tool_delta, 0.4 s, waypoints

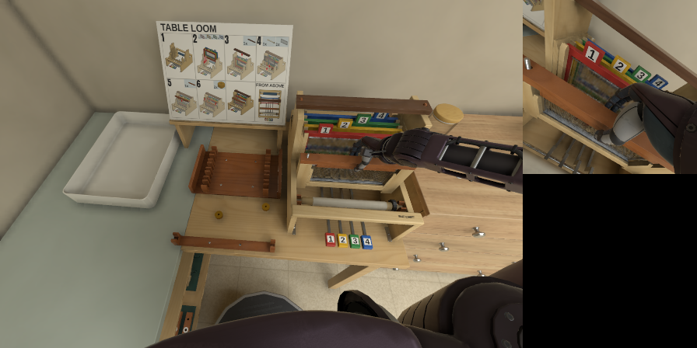R 272 513 393, -19 98 1, 9 0 100, 39, tips 13 13 105, 20 65 106, 5 65 105, -9 34 51, -19 33 46. Base. Head -10 56. Camera 1486, 0 83 56, 100 0 0

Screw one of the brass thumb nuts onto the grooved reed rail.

R502500487500500500499t500501500i500501500m500500500r500500503l501499503 B500500500
